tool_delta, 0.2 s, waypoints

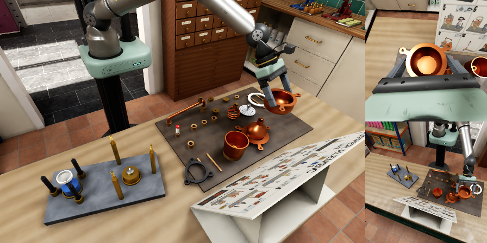R 360 416 576, 46 74 -49, -73 0 -68, 105. Base. Camera 588, 2 69 72, 100 -4 0

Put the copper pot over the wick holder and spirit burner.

R497554482484500518490
